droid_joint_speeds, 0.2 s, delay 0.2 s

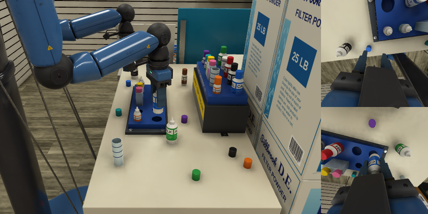R joints -21 -1 106 0 -105 8, 404 -91 107, 0 0 -100, 23 -97 0, 34. L joints 6 -15 119 1 -103 -35, 340 238 106, 1 -2 -100, -50 -87 1, 42. Torso joints 845. Base. Camera 235 -915 566, 18 85 -50, 98 -20 1

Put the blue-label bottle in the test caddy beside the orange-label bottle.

[-0.01, 0.01, -0.04, -0.02, 0.01, 0.00, 0.74, 0.11, 0.03, -0.28, 0.01, 0.21, -0.28, 0.55, 0.000, 0.000, 0.000, 0.00]
